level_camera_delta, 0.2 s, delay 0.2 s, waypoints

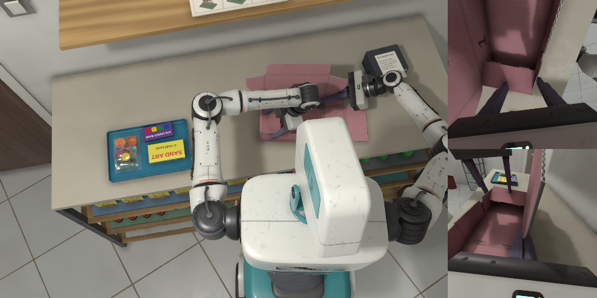R 246 1355 736, -87 49 5, 4 -2 100, 3. L 69 1325 630, -39 91 10, 21 20 -96, 78. Base. Camera 2240, -7 92 38, 100 7 0

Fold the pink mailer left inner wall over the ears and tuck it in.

R497502497500497501497 L520514504496507495499 B500500500
